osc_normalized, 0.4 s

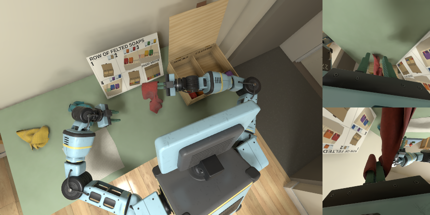R 571 -24 1074, 44 87 -20, -87 37 -34, 3. L 543 204 958, -14 -59 -79, 97 -23 0, 36. Base. Camera 268 181 1868, 21 -23 -95, -49 -87 10

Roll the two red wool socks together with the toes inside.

[0.016, -0.003, 0.005, 0.257, 0.332, -0.057, 0.91, 0.000, 0.000, 0.000, 0.000, 0.000, 0.000, 0.35, 0.000, 0.000, 0.000]
